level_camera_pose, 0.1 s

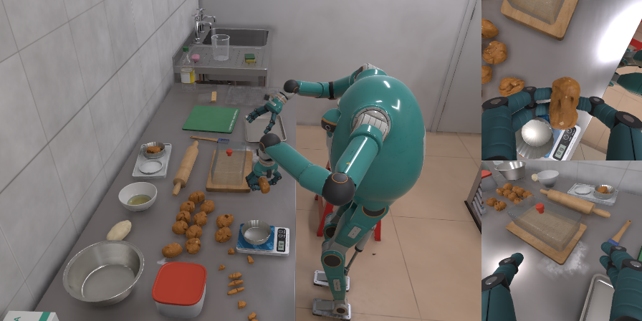R 76 925 1652, -67 61 -42, -53 1 85, 120, tips 0 -69 146, 12 68 147, -12 68 147. L 76 939 1204, -8 96 25, 96 0 28, 24, tips 0 23 129, 12 -18 130, -12 -18 131. Base. Camera 1078, 0 56 83, 100 1 0
R519731663433561458447501585120t500500500i500500500m500500500 L519735551492596525596500528024t500500500i500500500m500500500 B500500500

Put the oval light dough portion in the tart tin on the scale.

R519731663433562458447501585119m500499500 L518735543488596526591500542022t500498499i500501499m500501499
